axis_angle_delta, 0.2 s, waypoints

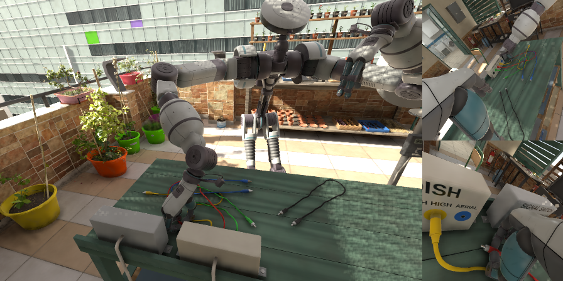R 773 -563 -2, 0 0 -100, 51 -86 0, 0, tips 24 45 132, 29 70 134, 9 55 90. L 588 73 392, 0 1 -100, -58 82 1, 119, tips 22 14 152, 30 -130 154, 6 -130 154. Base. Camera 1233 -474 568, -88 6 -47, 9 100 -4

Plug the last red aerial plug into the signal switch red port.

right position: 0.0 0.0 -0.1; rotation: -0.21 0.85 0.48 0.1; gripper: 0.0; thumb: 0.4 2.4 -1.3; index: 0.4 -2.2 -1.5; middle: 0.0 0.0 -0.4
left position: 0.0 0.0 0.0
base: 0.0 0.0 0.0
